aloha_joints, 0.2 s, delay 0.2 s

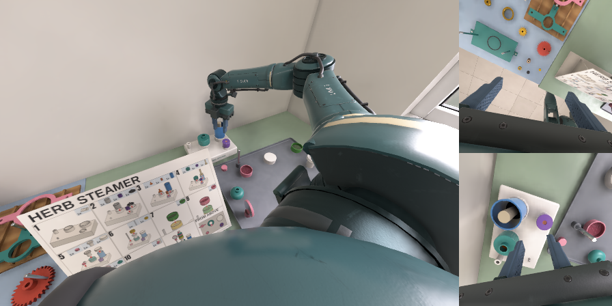R joints 96 56 -111 74 -82 75 -91, 529 -407 161, 2 0 -100, -95 -31 -2, 40. L joints -25 130 36 88 126 -95 21, 437 367 434, 0 0 -100, 0 -100 0, 110. Torso joints 448. Base. Head -43 46. Camera 88 -55 577, 51 -48 -72, -68 -73 0
[-0.442, 2.269, 0.636, 1.539, 2.191, -1.657, 0.368, 1.00, 1.683, 0.969, -1.932, 1.294, -1.436, 1.314, -1.590, 0.36, 0.448, 0.000, 0.000, 0.000, -0.749, 0.798]

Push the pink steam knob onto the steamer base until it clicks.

[-0.441, 2.269, 0.636, 1.539, 2.190, -1.656, 0.368, 1.00, 1.616, 1.030, -1.931, 1.468, -1.507, 1.242, -2.006, 0.36, 0.448, 0.000, 0.000, 0.000, -0.749, 0.798]
